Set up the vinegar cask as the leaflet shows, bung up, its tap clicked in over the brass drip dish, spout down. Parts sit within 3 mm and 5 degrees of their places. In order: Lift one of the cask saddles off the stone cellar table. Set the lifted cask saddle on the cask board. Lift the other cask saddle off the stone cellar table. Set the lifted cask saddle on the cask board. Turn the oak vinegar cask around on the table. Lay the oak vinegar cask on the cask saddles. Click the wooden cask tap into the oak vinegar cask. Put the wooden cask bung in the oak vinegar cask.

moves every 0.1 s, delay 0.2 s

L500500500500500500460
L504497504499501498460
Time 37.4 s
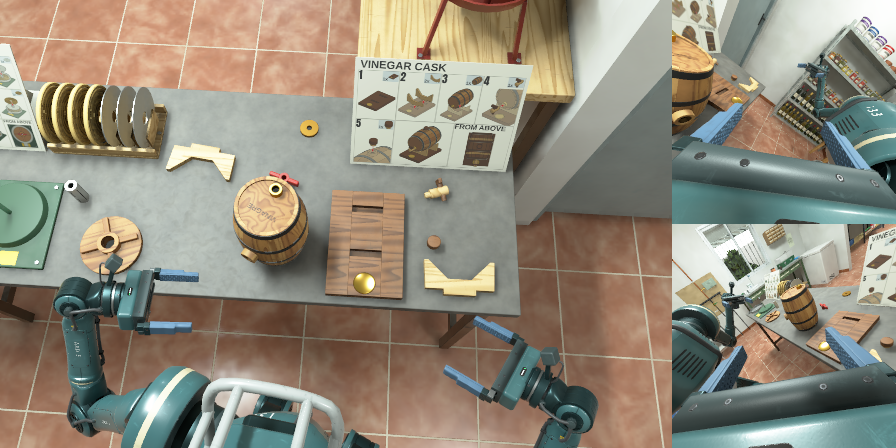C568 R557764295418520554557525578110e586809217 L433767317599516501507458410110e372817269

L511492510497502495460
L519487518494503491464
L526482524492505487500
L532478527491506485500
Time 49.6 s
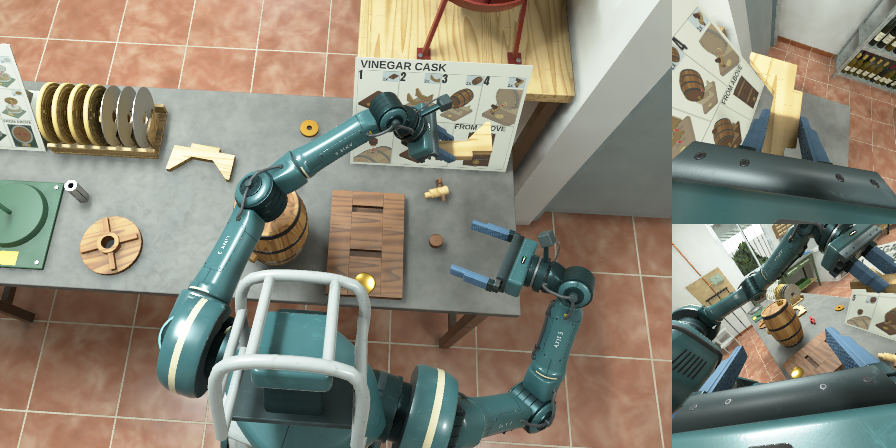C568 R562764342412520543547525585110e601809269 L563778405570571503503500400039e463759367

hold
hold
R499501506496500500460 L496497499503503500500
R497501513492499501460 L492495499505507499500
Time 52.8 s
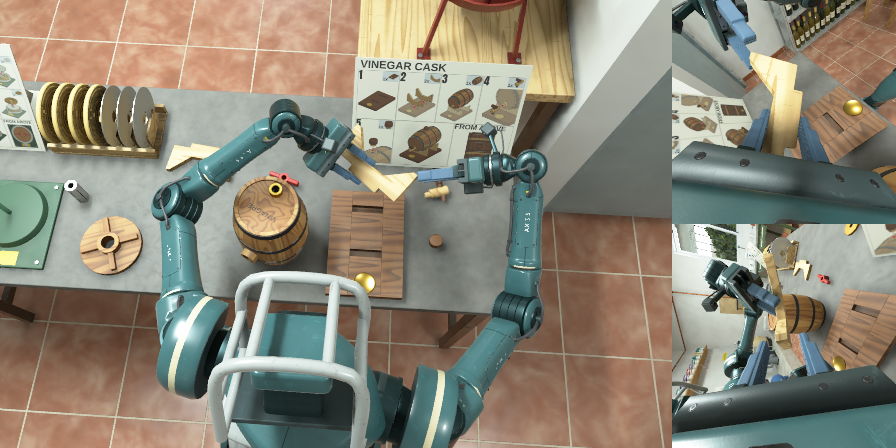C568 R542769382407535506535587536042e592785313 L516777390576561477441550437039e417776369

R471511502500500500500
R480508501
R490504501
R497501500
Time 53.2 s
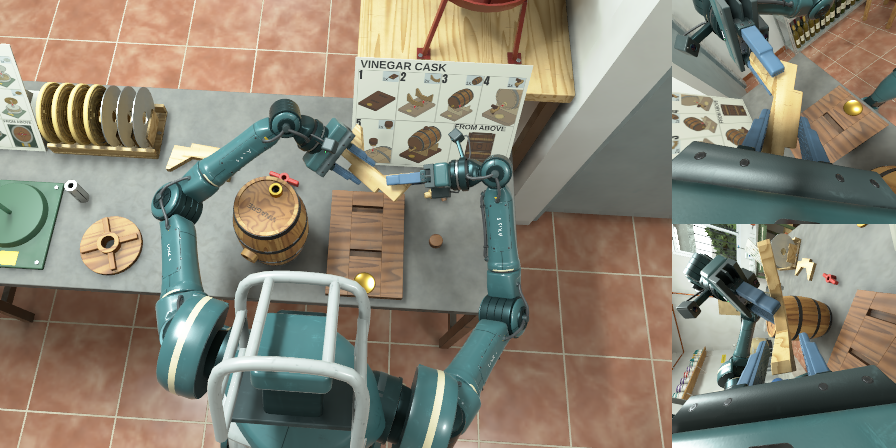C568 R528774382406535506535587536042e587792314 L516777390576561477441550437039e417776369

hold
R501500500500500500460
R501500500500500500460
R500500500500500500461
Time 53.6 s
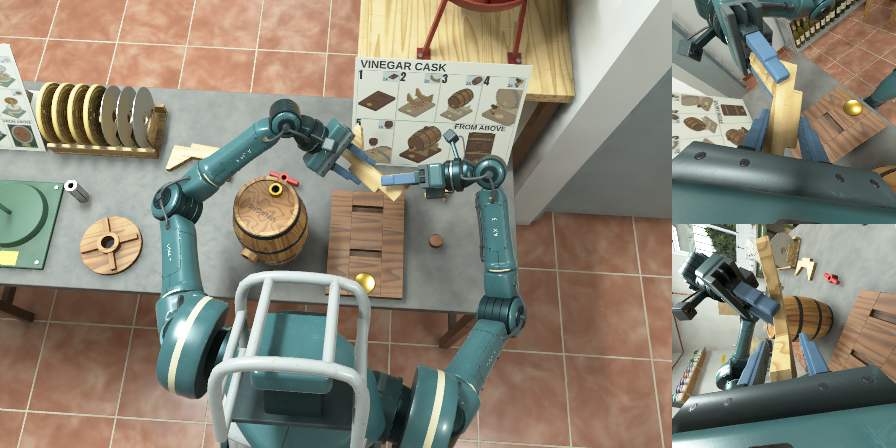C568 R526775382406535506535587536042e586793314 L516777390576561477441550437039e417776369

hold
hold
hold
hold
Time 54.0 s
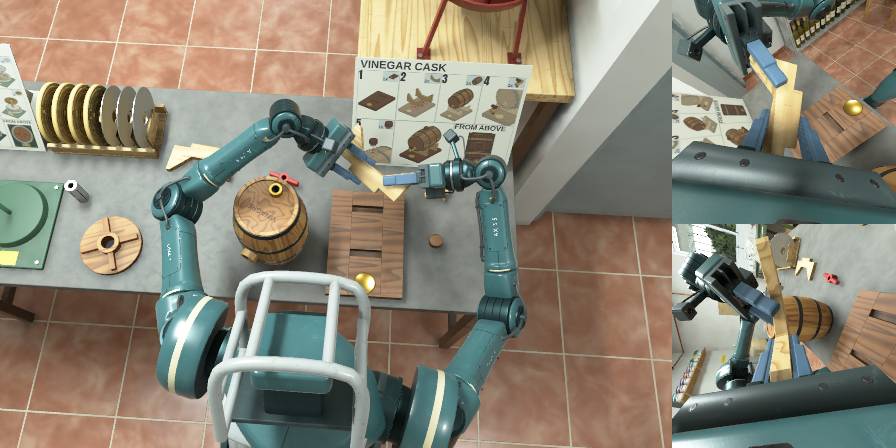C568 R526775382406535506535587536018e586793314 L516777390576561477441550437039e417776369

hold
L500500500500500500521
hold
hold
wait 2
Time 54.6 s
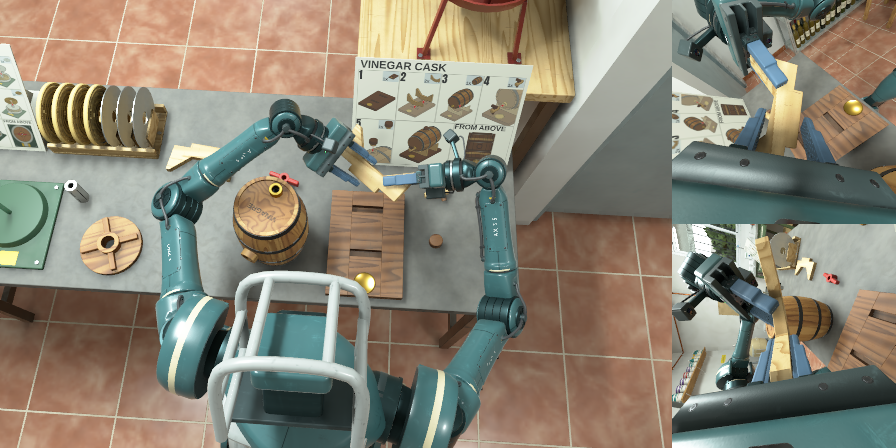C568 R526775382407535506535587536018e586793314 L516777390576561478441550437054e417776369

hold
L492494502
L478482507
L469475510
L470476509
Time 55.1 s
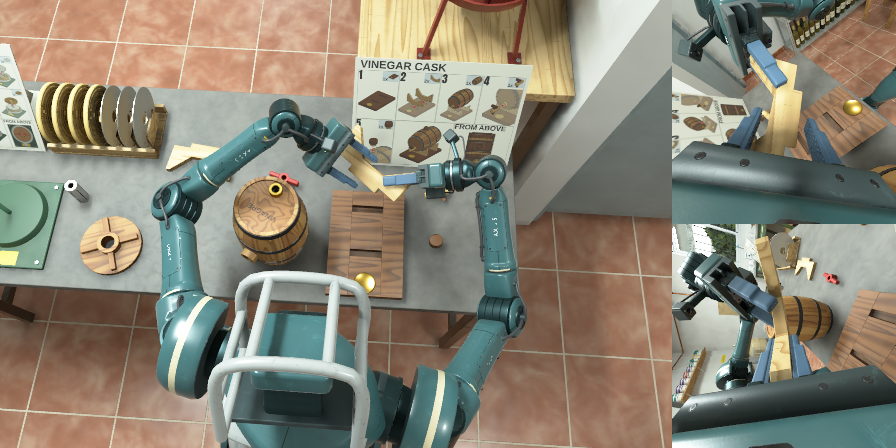C568 R526775382406535506535587536018e586793314 L515776391576561477441550437060e416775369

R500502501502500499500 L477481507
R500507502505498498500 L487489504
R499513504509496496500 L495496502
R498519507512495493500 L498498501
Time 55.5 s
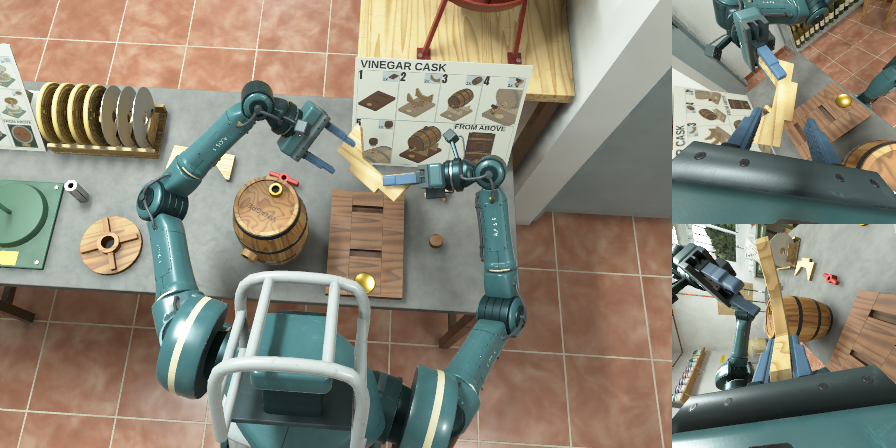C568 R526775382407536506535586537018e586793314 L502766394576561478441550437060e410771368

R499522508514494492500
R499522507515493492500
R499522506515492492500 L500500500
R500522506515492492500
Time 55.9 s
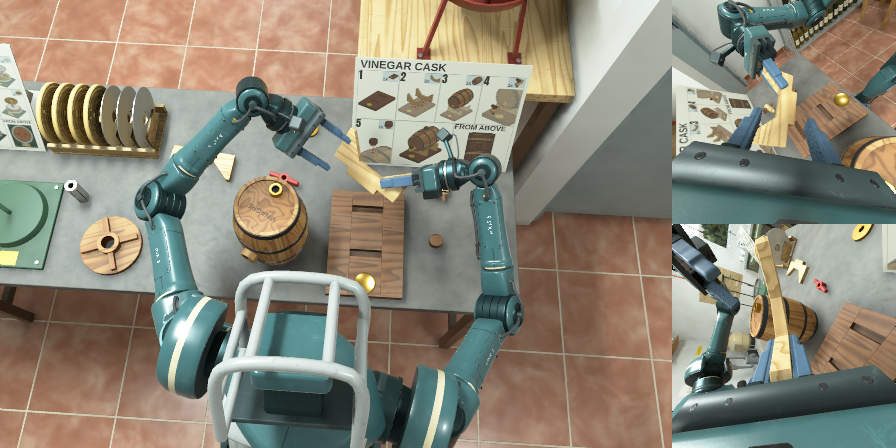C568 R525783385410543506539575553018e585793315 L501764395576561477441550437060e409770368

R501522506515492491500
R501522506514492491500
R501521505513491492500
R502521504513490492500
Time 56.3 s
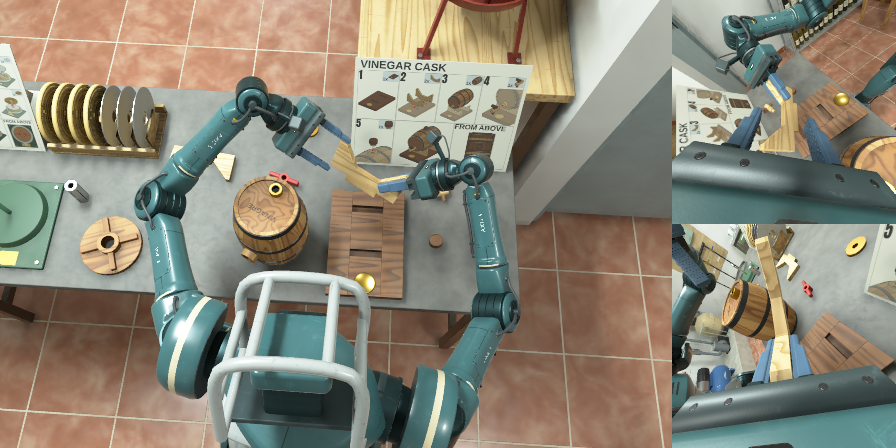C568 R525793388415553506540555574018e583793316 L501764395576561477441550437060e409770368

R503521504513490492500
R503520504512490492500
R503520503512489492500
R504520503512488491500
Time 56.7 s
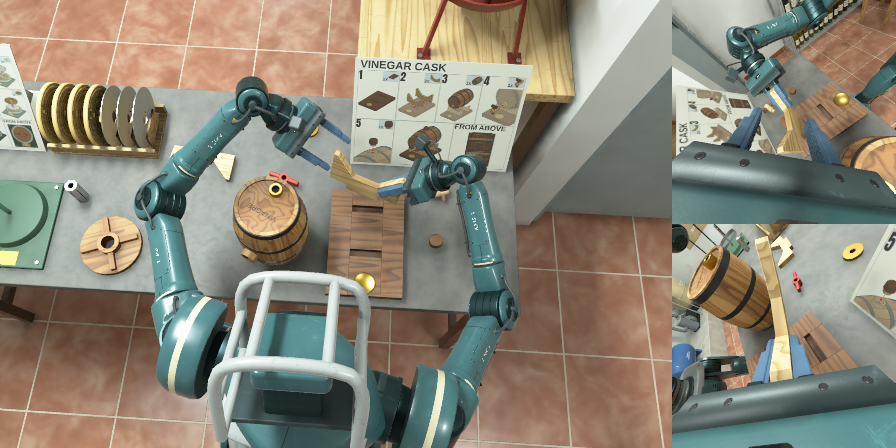C568 R526802390422562506533534588018e582793317 L501764395576561477441550437060e409770368

R505520503511488492500
R505519503511488492500
R505523502510489492500
R504528501508491494500
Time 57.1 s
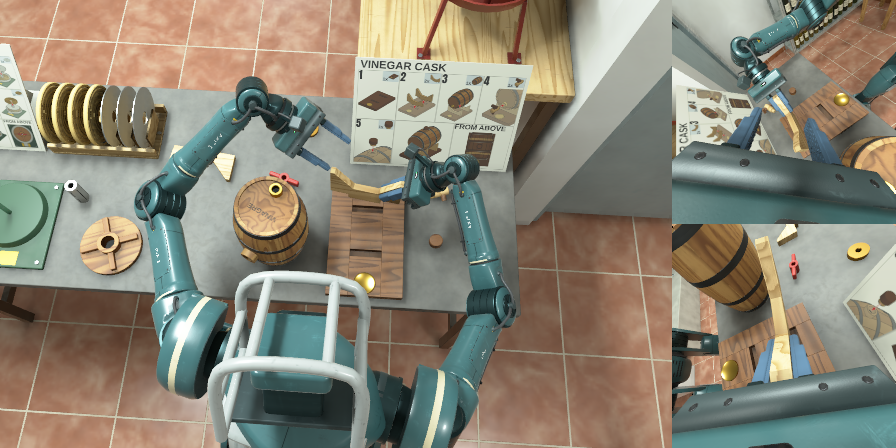C568 R528811391429570504520514597018e581792318 L501764395576561477441550437060e409770368

R503528500505494496500
R502522500
R501513500
R500507500
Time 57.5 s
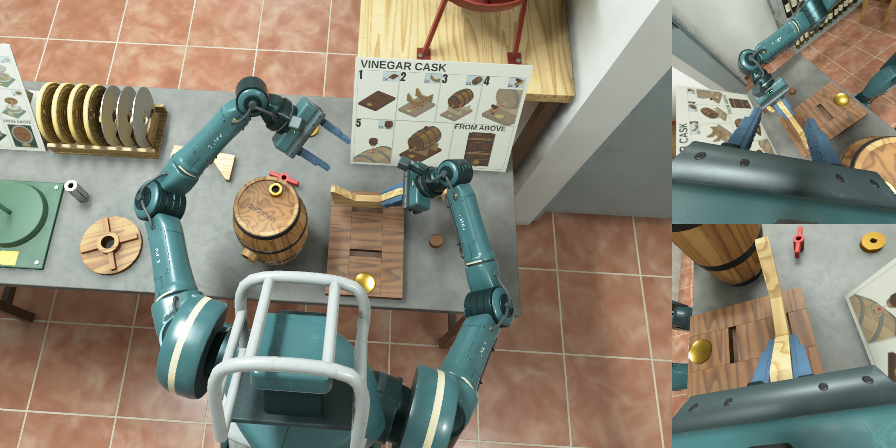C568 R530823392436576504507500600018e580794317 L501764395576561477441550437060e409770368

hold
R500500500
hold
hold
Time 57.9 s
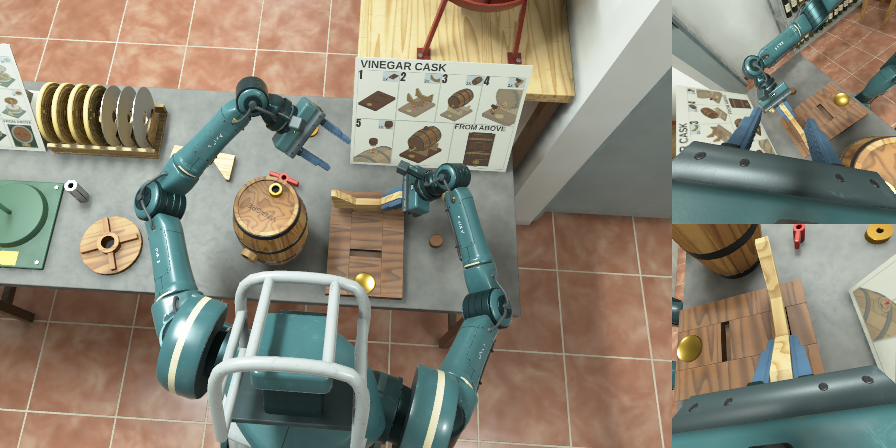C568 R530827392436577504506500600018e580795317 L501764395576561477441550437060e409770368

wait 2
R500502500502499500500
R500505500503499500500
R500505500e498506498
R500504500
R500504500
R500503500
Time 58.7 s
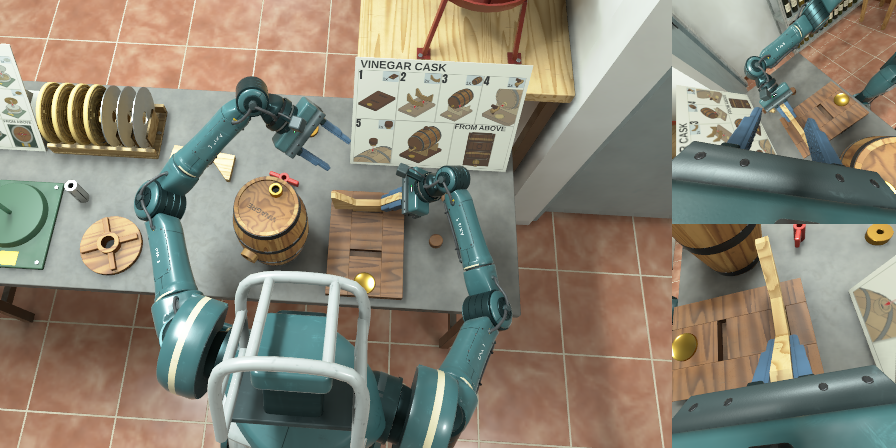C568 R530828392436577506505497600018e580797316 L501764395576561477441550437060e409770368

R499503500
R498503500499500501500
R499504500498500503500
R500505500498500504500
